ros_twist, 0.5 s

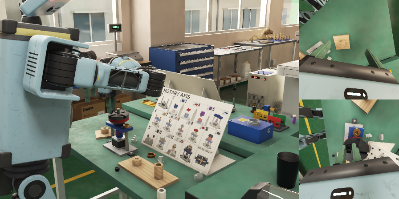R 352 21 197, 0 0 -100, 95 32 0, 19. L 385 266 202, 0 0 -100, 71 70 0, 106. Base. Camera -389 -1135 643, 62 73 -28, 76 -65 -2

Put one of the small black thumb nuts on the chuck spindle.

right_twist: {linear: {x: 0.000, y: 0.000, z: -0.001}, angular: {x: 0.00, y: 0.00, z: 0.07}}
right_gripper: {position: 0.034}
left_twist: {linear: {x: 0.000, y: 0.000, z: 0.000}, angular: {x: 0.00, y: 0.00, z: 0.00}}
left_gripper: {position: 0.106}
cmd_vel: {linear: {x: 0.000, y: 0.000}, angular: {z: 0.000}}
